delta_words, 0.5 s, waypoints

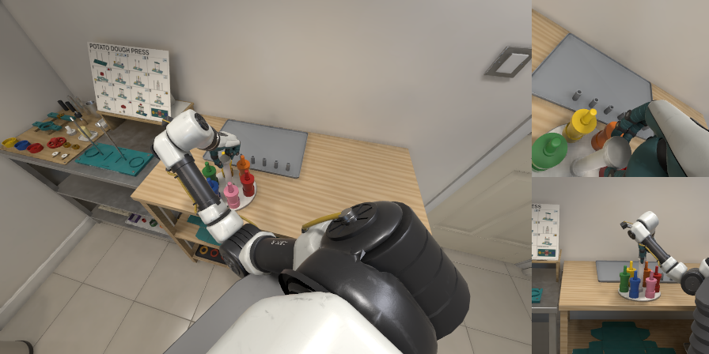R -133 476 470, 0 100 0, 48 0 88, 33, tips 13 20 124, 24 68 126, 6 68 125, -10 42 56, -22 42 51. Base. Head -44 50. Camera 648, 0 77 64, 100 -1 0

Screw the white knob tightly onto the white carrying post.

R left 3 down 1 near 1 ccw 26 open 16t500494500i500511499m500510500r500498504l501498504 B500500500
